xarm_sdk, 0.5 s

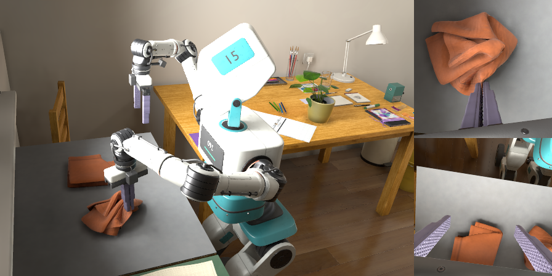R 319 -303 1036, 0 0 -100, 0 100 0, 128. L 450 55 874, -5 -3 -100, -95 -30 6, 3. Base. Camera 670 1104 1739, -36 -80 -49, -92 37 8
right.set_servo_cartesian([319.4, -302.9, 1035.9, 180.0, 0.1, 179.9])
right.set_gripper_position(850)
left.set_servo_cartesian([450.4, 54.5, 874.3, 176.7, -0.7, -72.5])
left.set_gripper_position(20)
base.move(0.0, 0.0, 0.0)

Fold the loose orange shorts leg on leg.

right.set_servo_cartesian([319.5, -302.8, 1035.8, 180.0, 0.1, 179.9])
left.set_servo_cartesian([453.2, 55.8, 932.0, 172.4, 0.0, -57.5])
left.set_gripper_position(0)
base.move(0.1, 0.0, 0.0)
